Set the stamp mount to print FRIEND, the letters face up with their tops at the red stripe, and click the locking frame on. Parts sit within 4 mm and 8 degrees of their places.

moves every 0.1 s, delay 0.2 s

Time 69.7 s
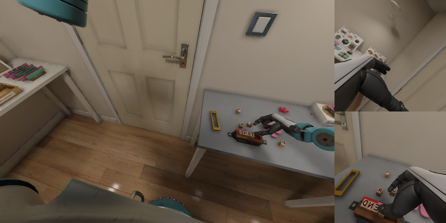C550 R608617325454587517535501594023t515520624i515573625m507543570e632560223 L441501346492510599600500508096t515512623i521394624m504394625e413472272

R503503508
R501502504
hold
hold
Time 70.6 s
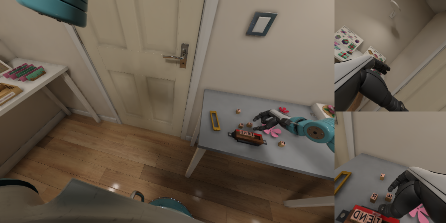C550 R609619330458589517539500592022t515521624i515573625m507543574e630562229 L441501346492510599600500508096t515512623i521394624m504394625e413472272

R489519511t500505499i500496499m500500499
R490517509t500501500i500501500m500500501
R493513505t500504499i500497500m500500499
R495509502t500498501i500501501m500500501
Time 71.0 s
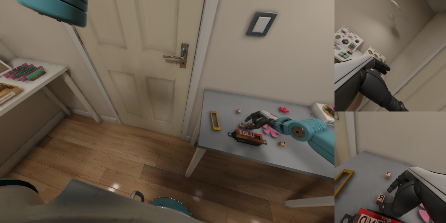C550 R605627335458589517538500592017t515524624i515570625m507543574e626567234 L441501346492510599600500508096t515512623i521394624m504394625e413472272

R498505501t500501500i500499500
Rt500497500i500501500
R500500500
Rt500498500
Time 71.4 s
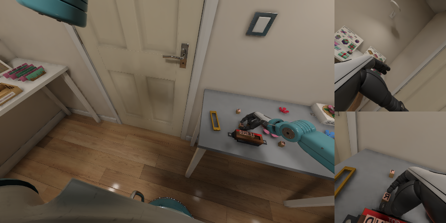C550 R602631337458589517539500592016t515525624i516570625m507543574e624570236 L441501346492510599600500508096t515512623i521394624m504394625e413472272

Rt500502500i500499500
Rt500504500i500497500
Rt500504500
Rt500504500i500496500
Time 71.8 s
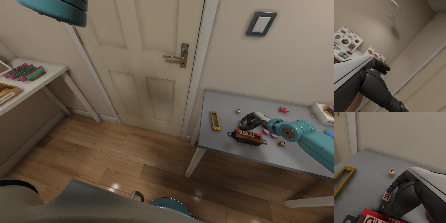C550 R602631337458589517539500592017t515525624i516570625m507543574e624570236 L441501346492510599600500508096t515512623i521394624m504394625e413472272

Rt500503500i500496500
Rt500503500
Rt500503500i500496500
Rt500503500i500496500
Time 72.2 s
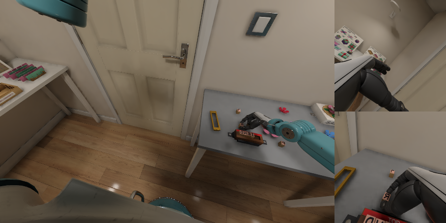C550 R602631337458589517539500592010t515529624i516565625m507543574e624570236 L441501346492510599600500508096t515512623i521394624m504394625e413472272

Rt500503500i500496500
Rt500502499i500498499
Rt500506498i500495498m500500497
Rt500509497i501491497
R500498500m500500497
R501487499500499500500t501509498m500500497
